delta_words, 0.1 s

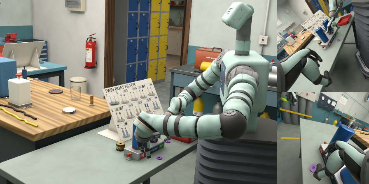R 130 640 1488, 6 92 -40, -99 1 -13, 24, tips 13 14 91, 13 63 91, 5 37 62. L 51 573 1201, 17 98 8, 36 1 -93, 21, tips 14 -16 90, 14 -63 92, 5 -36 62. Base. Camera 722, 1 26 97, 100 -4 0

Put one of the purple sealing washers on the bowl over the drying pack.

R down 42 away 1 tipnear 1 cw 1 open 2t500499499i499502500m500500500 L near 1 open 1t500500500i500500500m500500500 B500500500
